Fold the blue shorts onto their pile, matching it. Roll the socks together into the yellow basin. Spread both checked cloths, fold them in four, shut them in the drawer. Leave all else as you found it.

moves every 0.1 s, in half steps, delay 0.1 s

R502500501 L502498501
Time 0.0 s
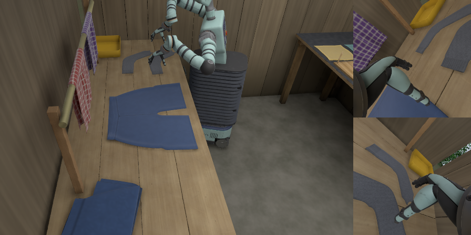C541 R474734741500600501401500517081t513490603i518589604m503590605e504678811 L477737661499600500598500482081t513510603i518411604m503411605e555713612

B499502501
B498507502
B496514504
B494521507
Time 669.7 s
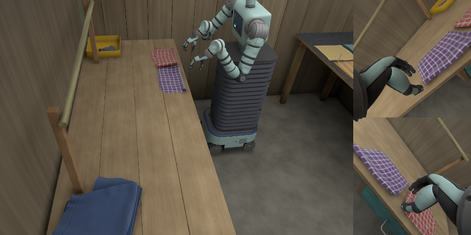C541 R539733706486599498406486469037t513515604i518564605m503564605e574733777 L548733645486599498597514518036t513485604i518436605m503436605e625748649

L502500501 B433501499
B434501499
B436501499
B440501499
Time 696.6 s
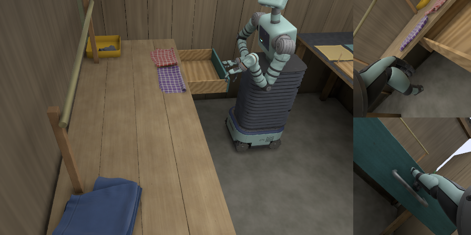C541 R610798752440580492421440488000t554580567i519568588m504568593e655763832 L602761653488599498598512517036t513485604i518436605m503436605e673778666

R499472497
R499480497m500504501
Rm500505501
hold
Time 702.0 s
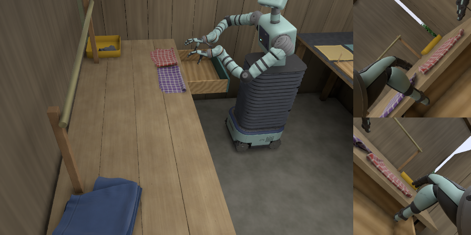C541 R538761770438578491423437488081t514490603i517588605m504590605e622730840 L542757718438579502579562497081t513510603i518412605m503410605e632756659

hold
hold
hold
R487498499499500502500 L488500509
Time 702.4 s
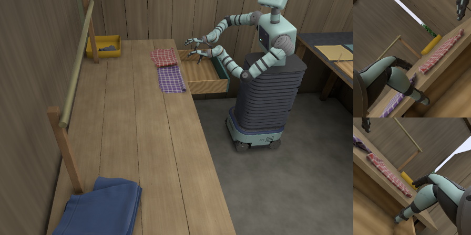C541 R538761770438578491423437488081t513489603i517588605m504590605e622730840 L542757718438579502579562497081t513510603i518412605m503410605e632756659

R469500499 L473502519501500503500
R452502501501500503500 L459504528
R443502500501500503500 L449508531500500504500
R443502500498500504500 L448512528500500504500
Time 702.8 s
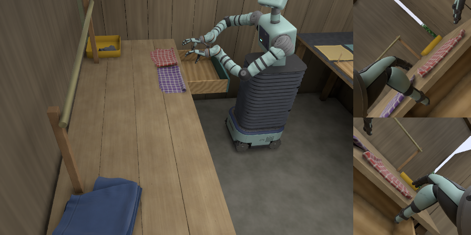C541 R529761770437577491424436488081t513489603i517588605m504590605e618731836 L535758722437578502578563498081t513510603i518412605m503410605e627751666

R445502497e473500471 L451514523500500504500
R450504495500500504500e474500469 L454516513502500505500
R453508494 L454520504502500505500
R457520495 L458528497500500504500
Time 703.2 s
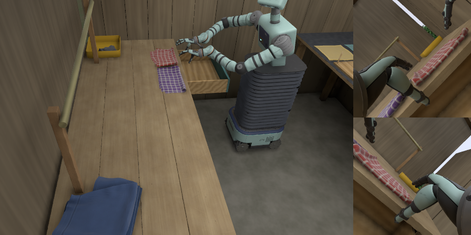C541 R517762770435575490425434489081t513489603i517588605m504590605e613731829 L523762727435576502576565498081t513510603i518412605m503410605e622745674

R462532495500500504500 L463536493
R471534495 L472534493501500503500
R481530497 L482528495
R492520498 L492520498
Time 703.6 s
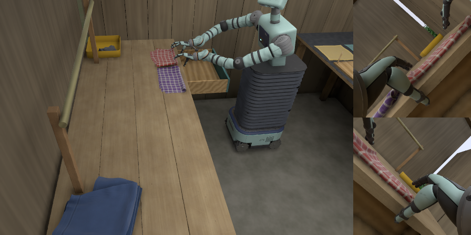C541 R509769769434574490427433489081t513489603i517588605m504590605e610736822 L515769726433574502574567498081t513510603i518412605m503410605e620740680

R498514499 L498514499
R500514500 L501512498
R501514498 L499512497
R501512498 L501512498
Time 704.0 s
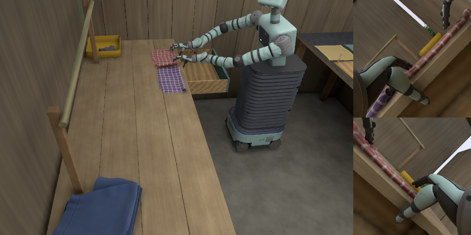C541 R508773768434574490427433489081t513489603i517588605m504590605e610738820 L514773726433574502574567498081t513510603i518412605m503410605e620739683

R501510498 L501512498e496488511
R501512498 L501512498e495486513
R500512500 L501510498e497488514
R500506500 Le497494510
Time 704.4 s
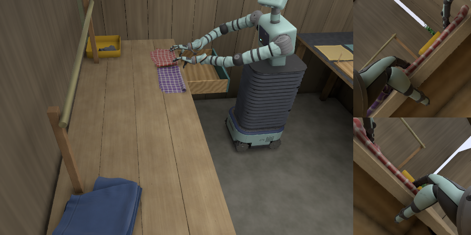C541 R508776768434574490427433489081t513489603i517588605m504590605e611740818 L514776726433574502574567497081t513510603i518412605m503410605e620737685

L501500498
hold
hold
hold
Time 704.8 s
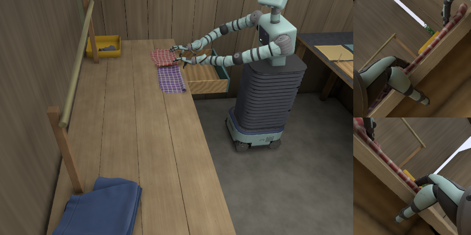C541 R507776768434574490427433489081t513489603i517588605m504590605e611740818 L514776726433575502574567497081t513510603i518412605m503410605e619737686

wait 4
L503500499
R500502500 L503504499
R500504500 L503504499
R503504499 L504504500e498496504
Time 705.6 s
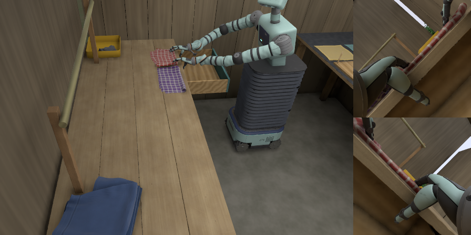C541 R507777768434574490427433489081t513489603i517588605m504590605e611740818 L514777726433574502574567497081t513510603i518411604m503410605e620736687

R510502499 L509504500e498502492
R513502501 L513502501e500512479
R515500502 L515500502500500500500m501502500e502516476
R515498502 L516500500e504516480
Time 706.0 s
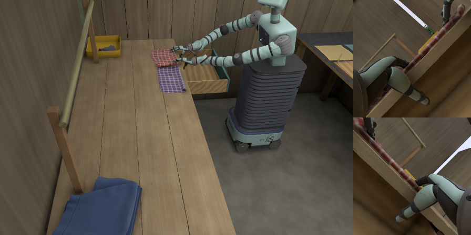C541 R509777769434574490427433489081t513489603i517588605m504590605e612741820 L516778726433574502574567498081t513510603i518410604m503409605e620738683

R515498502 L518500501m501503500e505514482
R515498502 L518500501m500503501e505512482
R517500502 L518500501
R515500502 L514500499
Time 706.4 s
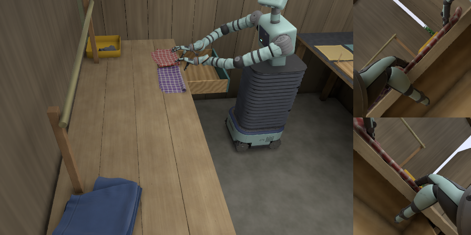C541 R512777769434574490427433489081t513489603i517588605m504590605e614741822 L519777727433574502574567498081t513511603i518410604m504409605e621741679

R509498500e500496504 L509500500i499501500
Re497496501
Lm500503500
hold
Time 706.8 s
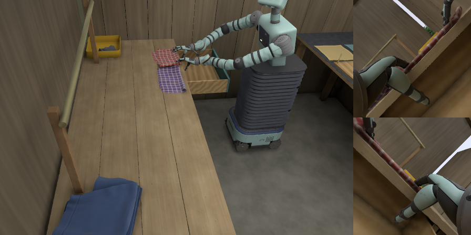C541 R513777769434574490427433489081t513489603i517588605m504590605e614741823 L520777727433574502574567498081t513511603i517411604m503410605e621742678

R503500499 L503502499m500503501
R509500500 L509502500m500503501
R518502501 L518502501i501500500
R521502503 L521502500
R521500503 L520502502
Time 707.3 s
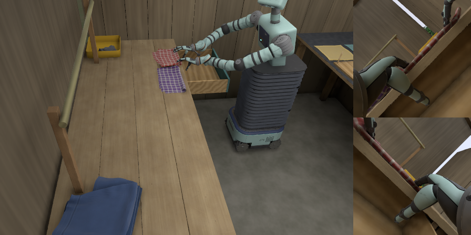C541 R516778770434574490427433489081t513489603i517588605m504590605e616742825 L522777727433574502574567498081t513511603i518411604m503410605e622744676

R521498503 L521502503
R521500503 L521502503
R521500503 L521502503
R521498503e507498513 L522502501
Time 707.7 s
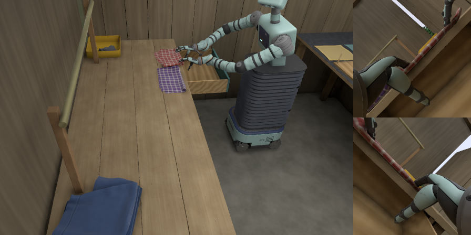C541 R521778770434574490427433489081t513489603i517588605m504590605e619742828 L527777728433574502574567498081t513511603i518411604m503410605e624747673

R520498502e507496513 L522502501
R520500502e509500509 L520502502
R513500501e506500506
hold
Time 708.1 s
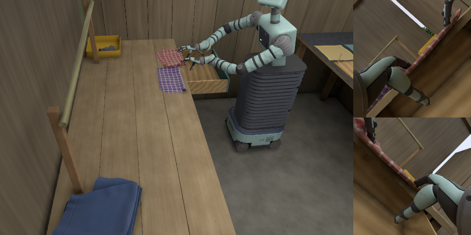C541 R524778771434574490427433489081t513489603i517588605m504590605e620742830 L530777728433574502574567498081t513511603i518412604m503410605e626750671

L503502499i500499499m500504500
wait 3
Li500499499m500503501
Li500499499
Li500498498
Li500498498
R501498498 Li500497498
R501490498 Li500497498
R499480497 Li500497498
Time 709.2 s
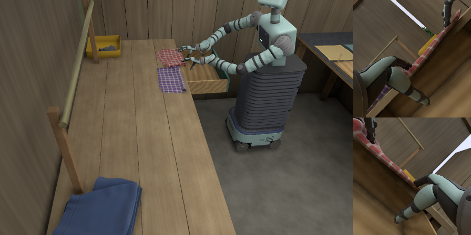C541 R524777771434574490427433489081t513489603i517588605m504590605e620741830 L530777728433574502574567498081t513511603i518411604m503410605e626750671

R493480496 Li500496498
R489484494 Li500496498m501503501
R484490491 Li500496497
R482496490 Li500496497
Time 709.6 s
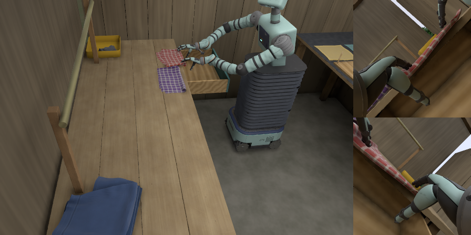C541 R522774770434574490427433489081t513489603i517588605m504590605e618740829 L530777728433574502574567498081t513511603i518411604m504410605e626750671

R482504490 Li500499499
R484510491 Li500501500
R491512495
R498508499
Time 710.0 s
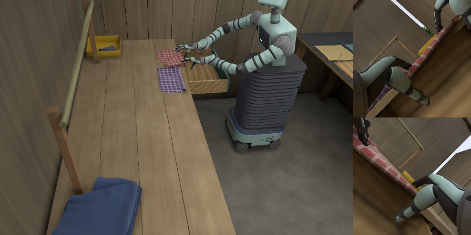C541 R518775768434574490427433489081t513489603i517588605m504590605e616741826 L530777728433574502574567498081t513511603i518412604m504410605e626750671

R500508500
R500508500 Lm500503501
R503506499 Li500498500
R503506499
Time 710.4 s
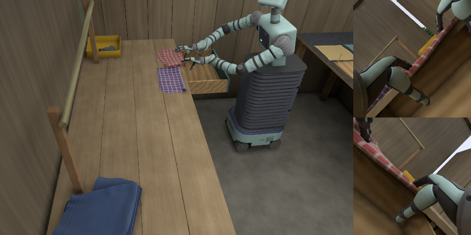C541 R518777768434574490427433489081t513489603i517588605m504590605e616742825 L530777728432574502574568498081t513511603i518412605m504410605e626750671

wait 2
Lm500504500
hold
R502500501
R508500502
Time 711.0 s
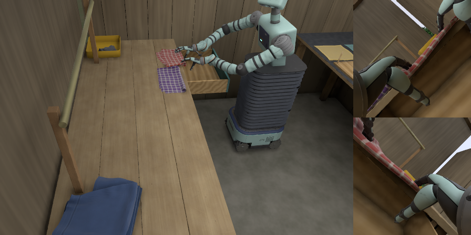C541 R518778768434574490427433489081t513489603i517588605m504590605e617742825 L530777728433574502574567498081t513511603i518410604m504410605e626750671

R515500502e504498509
R518498501e506496510
R518498501e509500509 Lm499504501
R520498502e509502509
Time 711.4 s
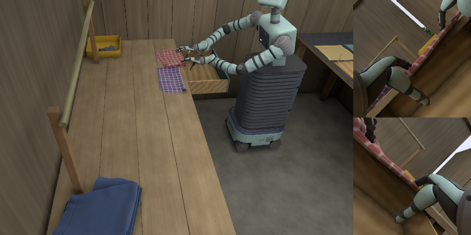C541 R521777769434574490427433489081t513489603i517588605m504590605e618742827 L530777728433574502574567498081t513511603i518410604m503410605e626750671

R519502503e509502509
R511500501e504500505 Lm500504501
hold
hold
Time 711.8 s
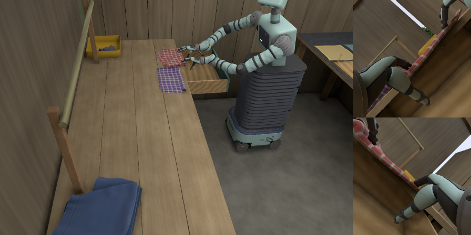C541 R524778769434574490427433489081t513489603i517588605m504590605e619742829 L530777729433574502574567498081t513511603i518410604m503410605e626750671

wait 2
R501496498t500505502i500495501m500494501 L499498497t500495501i500510501m500507500
R499494497i500495501 L496496498m500506500
R498494499i500496500m500494500 L496496500t500494501i500509501m500506500
R498494499t500506500i501500499m500496500 L498496499t500494500i500509501m500506500
R496494498i501501499m500495500 L498496499t500495500i500509501m500506500
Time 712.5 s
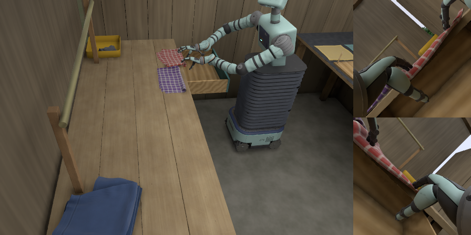C541 R523777769434574490427433489076t513494605i517581607m504584605e619742829 L530776728433574502574567498076t513504604i517417604m503415605e625749672

R496496498t500504500i500502499m500495500 L496496500t500495500i500508501m500506501
R496496498t500505500m500495500 Lt500495500i500507501m500506501
R498496499t500505500i500504498m500495500 L498498499t500495500i500506500m500506500
R498496499t500505500i500508498m500495500 L496498500t500495500m500505500
